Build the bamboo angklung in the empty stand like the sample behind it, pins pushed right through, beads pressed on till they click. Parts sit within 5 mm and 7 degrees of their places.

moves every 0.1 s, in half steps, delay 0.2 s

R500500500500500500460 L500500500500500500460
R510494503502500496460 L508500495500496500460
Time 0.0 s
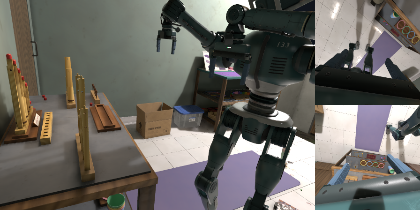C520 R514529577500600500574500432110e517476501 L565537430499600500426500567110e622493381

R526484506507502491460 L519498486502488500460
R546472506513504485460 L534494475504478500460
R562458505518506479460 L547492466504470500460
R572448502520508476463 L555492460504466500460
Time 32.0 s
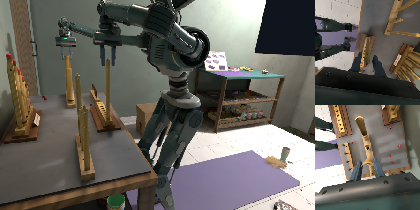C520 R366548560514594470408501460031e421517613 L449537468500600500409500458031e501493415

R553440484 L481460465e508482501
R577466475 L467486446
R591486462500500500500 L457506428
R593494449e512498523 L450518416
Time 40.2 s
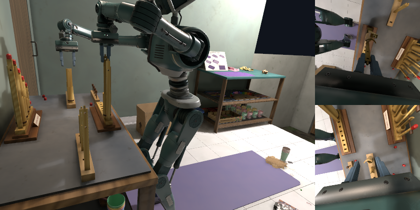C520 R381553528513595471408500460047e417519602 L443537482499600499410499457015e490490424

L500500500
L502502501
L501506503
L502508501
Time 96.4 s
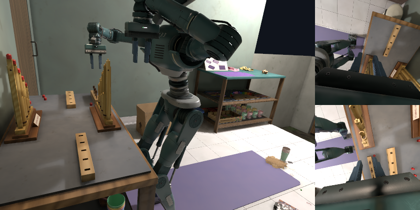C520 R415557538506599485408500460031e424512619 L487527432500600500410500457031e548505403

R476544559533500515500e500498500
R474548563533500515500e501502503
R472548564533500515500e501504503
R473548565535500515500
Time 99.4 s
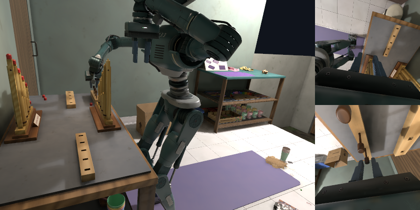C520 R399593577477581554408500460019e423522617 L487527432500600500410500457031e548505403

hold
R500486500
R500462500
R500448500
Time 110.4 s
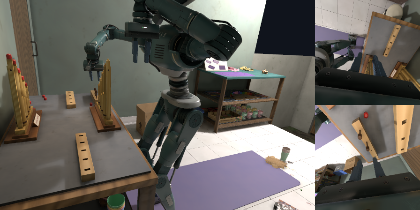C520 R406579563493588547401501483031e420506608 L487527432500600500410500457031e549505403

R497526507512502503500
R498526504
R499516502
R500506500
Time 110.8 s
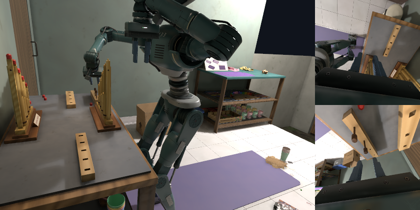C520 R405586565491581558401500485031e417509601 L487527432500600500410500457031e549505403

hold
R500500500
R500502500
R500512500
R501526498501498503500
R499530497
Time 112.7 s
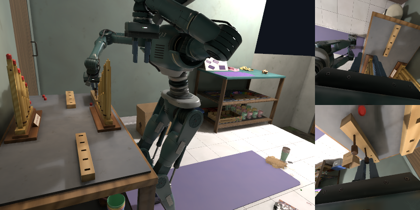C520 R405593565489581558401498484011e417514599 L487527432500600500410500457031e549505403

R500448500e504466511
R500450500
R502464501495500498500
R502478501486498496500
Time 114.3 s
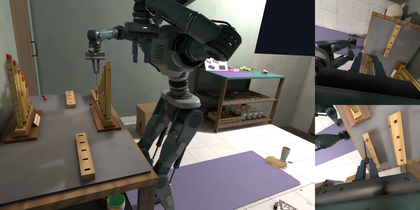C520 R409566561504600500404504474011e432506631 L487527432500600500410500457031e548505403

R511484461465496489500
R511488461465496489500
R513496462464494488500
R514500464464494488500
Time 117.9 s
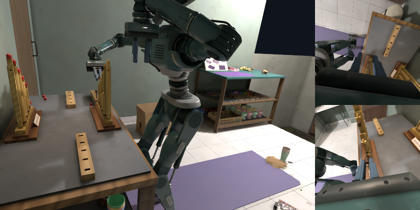C520 R423569524534558425409500459011e432519632 L487527432500600500410500457031e548505403

R504500491
R504500491
R505500489498500499500
R505500489
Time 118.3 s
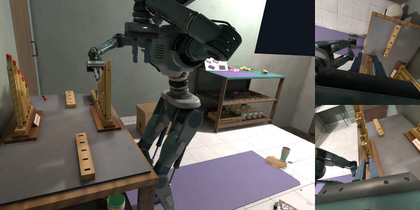C520 R425569522534558425409500459011e431519631 L487527432500600500410500457031e548505403

R505500489
R505500489
R504500491
R504500491
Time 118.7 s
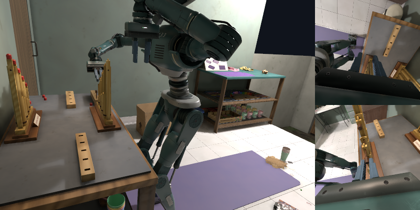C520 R426569520534557425409500459011e430520630 L487527432500600500410500457031e548505403

R505500489
R505500489
R505500489
R504500491
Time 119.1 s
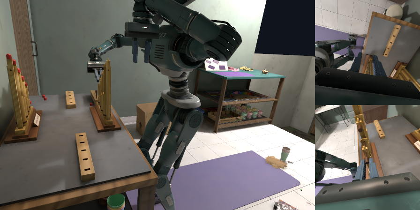C520 R427569517534557425409500459011e429520628 L487527432500600500410500457031e548505403

R504500491
R505500489
R507500490
R507500490
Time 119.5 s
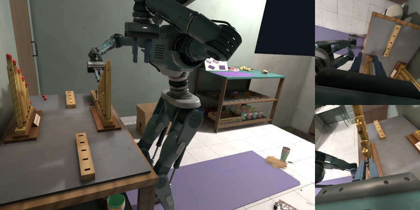C520 R427569515534557425409500459011e428520627 L487527432500600500410500457031e548505403

R504500491
R502500495
hold
hold
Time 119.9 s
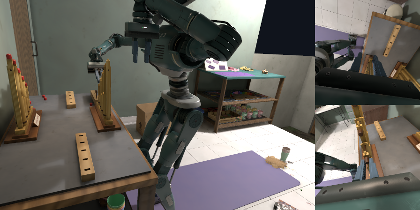C520 R429569513534557425409500459011e427520625 L487527432500600500410500457031e548505403

R500500500500500500517
hold
hold
hold
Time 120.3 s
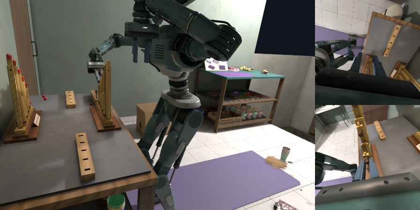C520 R429569513534557425409500459016e427520625 L487527432500600500410500457031e548505403

hold
hold
R497496507
R490488522
R487486529504500500503
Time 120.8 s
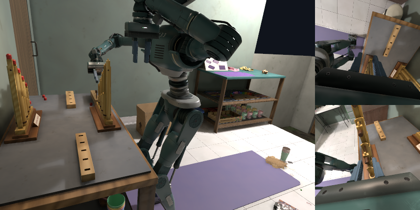C520 R429569513534557425409500459028e427520625 L487527432500600500410500457031e548505403

R488492523508502501500
R490500517516504503500
R490504522524506504500e497466497 Le500500500
R488504527532508506500
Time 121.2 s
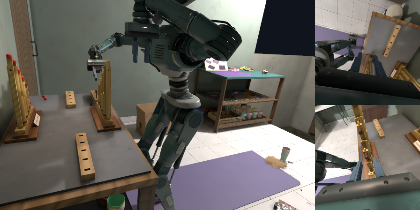C520 R426567518533560427408501460031e429518628 L487527432500600500410500457031e548505403

R484502532536510507500
R483504534537510506500
R483504534537508506500
R483506534537508506500
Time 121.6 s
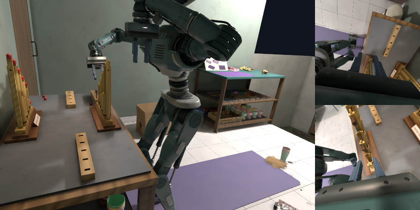C520 R423567524525577441406506467031e429511627 L487527432500600500410500457031e548505403

R485508535536508507500
R485512533536508507500
R486514531537510506500
R486516531537510506500
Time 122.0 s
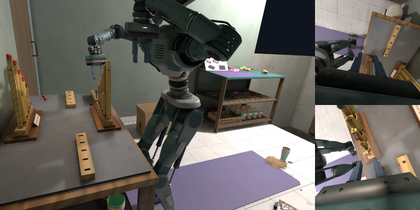C520 R420569531519591463404510476031e427505624 L487527432500600500410500457031e548505403

R486516531536508507500
R487518529536508507500e486474459
R487518529537510506500e485474454
R489520530537510506500
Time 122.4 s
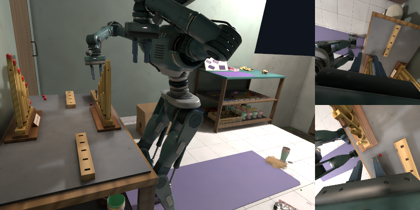C520 R417572538512598487402510485031e424500618 L487527432500600500410500457031e548505403

R489520530536508507500
R488518527536508507500
R491516525535508505500
R492518523535508505500
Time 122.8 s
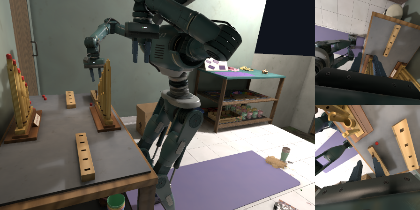C520 R414576545508599513400508495031e421496608 L487527432500600500410500457031e548505403

R491522525534510507500
R492526523534510507500
R494526519534510507500e487524446
R496520514532508506500e489528451
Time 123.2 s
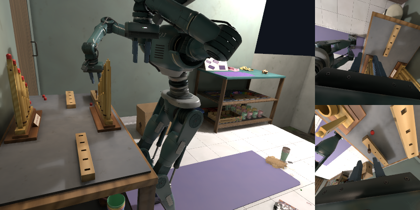C520 R412580550505592538400504504031e419495597 L487527432500600500410500457031e548505403

R497516512527506503500e493524457
R499516508516504503500
R500522504508502501500
R499520502
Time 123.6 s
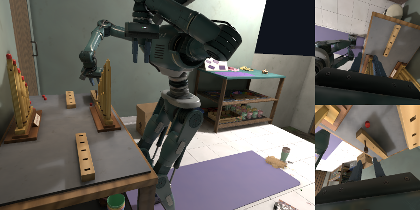C520 R411584553505582557401499510031e416500586 L487527432500600500410500457031e548505403

hold
R500502500
hold
hold
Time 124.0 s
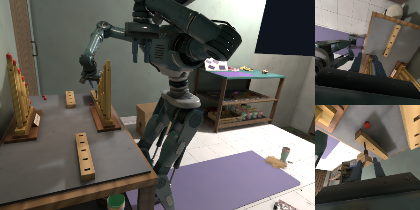C520 R411587553505581558401499511031e416503584 L487527432500600500410500457031e548505403

R498514499
R499526497502500501500
R499530497
R500524500
R500514500
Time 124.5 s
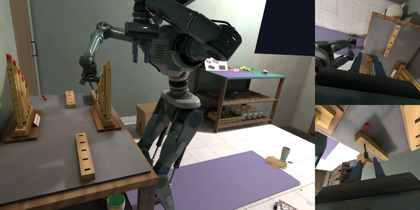C520 R411590553505581559401499511031e416504583 L487527432500600500410500457031e548505403

hold
hold
R500500500500500500469
hold
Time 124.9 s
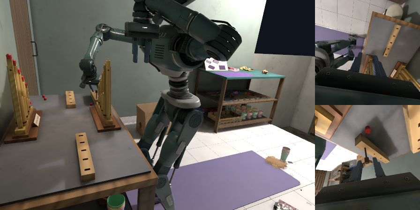C520 R411593553505581559401498510031e416506582 L487527432500600500410500457031e548505403

hold
hold
hold
hold
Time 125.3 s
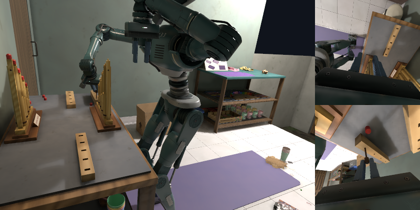C520 R411593553505581559401498510012e416506582 L487527432500600500410500457031e548505403

R500496500
R500476500
R500454500
R499446502
R497452501498500499500
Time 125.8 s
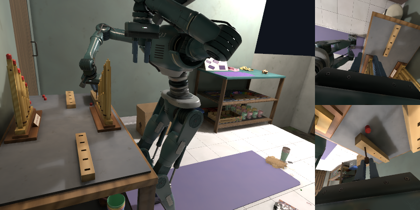C520 R411591553505581559401498511011e416505582 L487527432500600500410500457031e548505403

R496466498494498499500
R495480496486496498500
R492482494476494496500
R488476492469492495500
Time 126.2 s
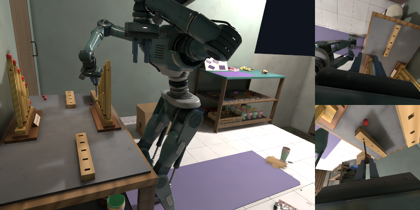C520 R410581553505582557401499510011e417500586 L487527432500600500410500457031e548505403

R486472492466490493500
R487472490464490493500
R488474492463490494500e517494565
R489476495463492494500
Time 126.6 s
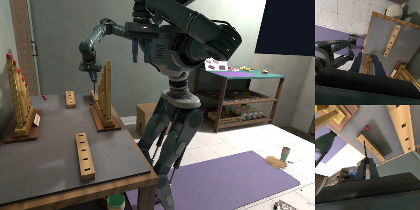C520 R408577551505592539400504504011e418497598 L487527432500600500410500457031e548505403

R489478500463492494500
R491484505464490493500
R494490508464490493500
R496494514464490493500
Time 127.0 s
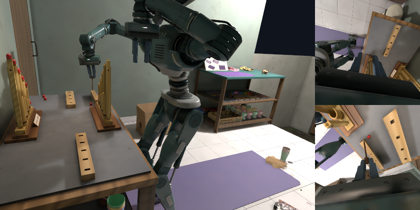C520 R406572550507599513400508495011e423498612 L487527432500600500410500457031e549505403

R496498518463490494500
R499502522465492495500
R503506519466492493500
R504508515464490493500
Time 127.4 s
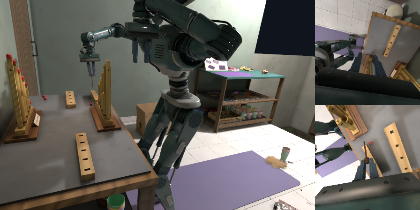C520 R405570553512598487402510485011e429503627 L487527432500600501410500457031e549505403

R505510509463490494500
R507512503463492494500
R509514495464492493500
R512516488464490493500
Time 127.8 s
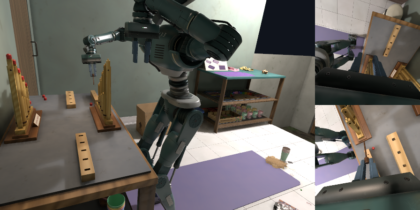C520 R406572556519591463404510475011e437510638 L487527432500600500410500457031e549505403

R514518482463490494500
R517520477463490494500
R518520475466490493500
R515518476468492494500
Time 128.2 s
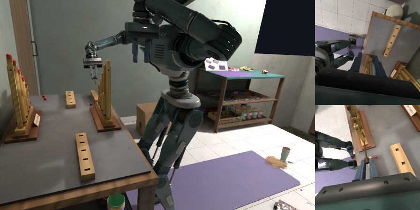C520 R409576553527575439406506465011e441515642 L487527432500600500410500457031e549505403

R512512483476494496500
R508506486484496497500
R511504481492498499500e491502491
R513504475e491498491
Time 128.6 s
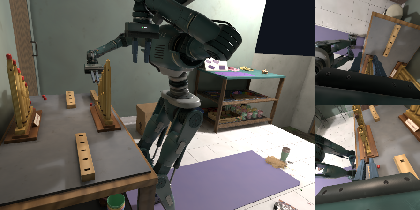C520 R412579549533560428408502460011e440518641 L487527432500600500410500457031e548505403

R509500480e491496491
hold
hold
hold
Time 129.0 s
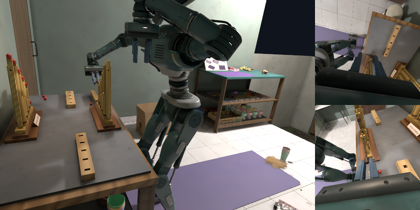C520 R414580545534558426409501459011e438518639 L487527432500600500410500457031e548505403

R502500501
R503502497
R505502494
R504502491
R504500491
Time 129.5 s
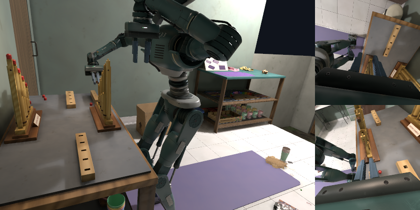C520 R414580545534558426409501459011e438518639 L487527432500600500410500457031e548505403

R504500491
R505500489
R505500489
R505498489
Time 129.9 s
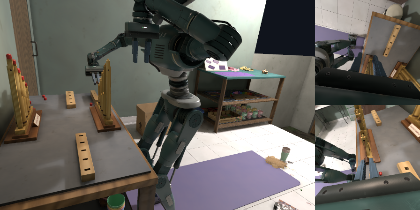C520 R415580543534558426409501459011e438518638 L487527432500600500410500457031e548505403

R505498489
R505500489
R505500489
R504500491
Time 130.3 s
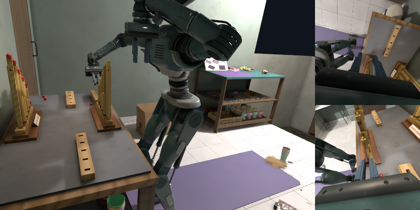C520 R416580540534558426409501459011e437518638 L487527432500600500410500457031e548505403

R504500491
R505500489
R507500490
R507500490
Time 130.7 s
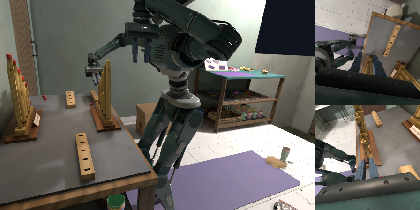C520 R417580538534558426409501459011e436518637 L487527432500600500410500457031e548505403

R505500489
R505500489
R504500491
R504500491
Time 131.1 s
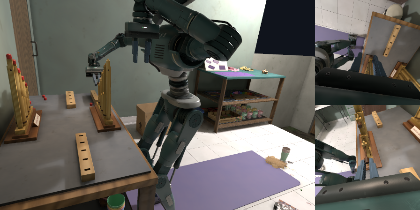C520 R419580536534558426409501459011e435519636 L487527432500600500410500457031e548505403

R504500491
R505500489
R505500489
R505500489
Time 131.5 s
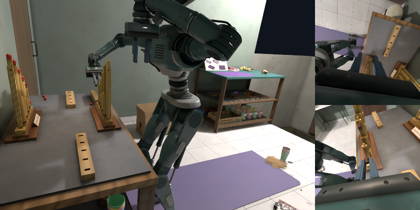C520 R419580534534558426409501459011e434519635 L487527432500600500410500457031e548505403

R505500489
R507500490
R506500492
R504500491
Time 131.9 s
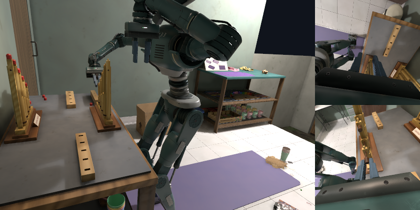C520 R420580531534558426409501459011e433519633 L487527432500600500410500457031e548505403

R505500489
R505500489
R505500489
R504500491
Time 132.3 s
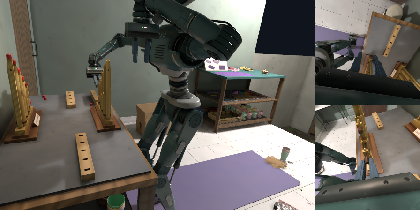C520 R422580529534558426409501459011e432519632 L487527432500600500410500457031e548505403

R504500491
R503500493
R502500495
hold
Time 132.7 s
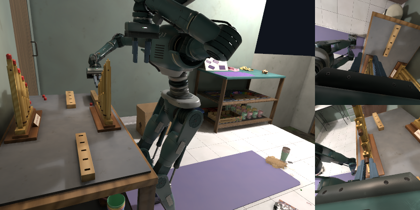C520 R422580527534558426409501459011e431519631 L487527432500600500410500457031e548505403

hold
hold
R500500500500500500517
hold
hold
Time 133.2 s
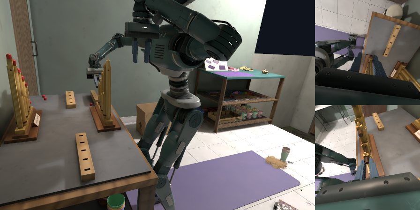C520 R423580526534558426409501459011e431519631 L487527432500600500410500457031e548505403

hold
R496496509
R489488526
R484488532503502499505
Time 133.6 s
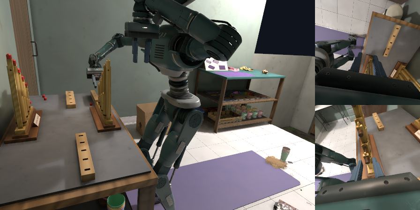C520 R423580526534558426409501459028e431519631 L487527432500600500410500457031e548505403

R486496522505506498500
R488504512510514498500
R489510510517520497500e502480505
R488514512521524496500
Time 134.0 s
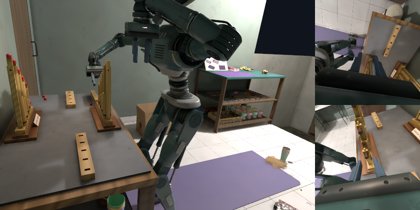C520 R420578532533559426408502461033e434518634 L487527432500600500410500457031e548505403

R486516511524526495500
R485518513524528495500
R484518512524528495500
R485518513522528495500e497488497
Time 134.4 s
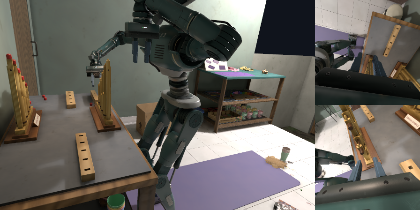C520 R417581534522568431403509478033e434514635 L487527432500600500410500457031e548505403

R487520514523528493500e494492493
R487520514525528494500e491498490
R486518511524528495500e491496490
R486520511524528495500e488496484
